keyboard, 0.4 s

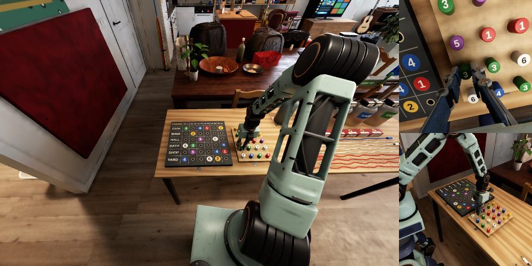R 258 684 461, 1 100 -1, 100 -1 3, 21. Base. Camera 1535, 0 77 64, 100 0 0

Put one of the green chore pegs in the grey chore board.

> r10 x8
